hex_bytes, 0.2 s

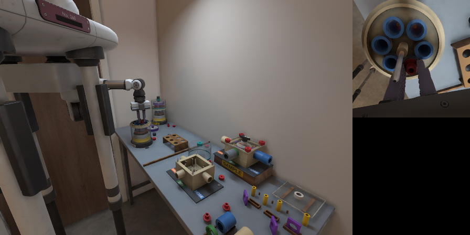R -224 319 949, 0 100 0, 91 0 41, 20. Base. Camera 491, -1 31 95, 100 2 0

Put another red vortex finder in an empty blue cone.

7F8803767800800800D1E800800800
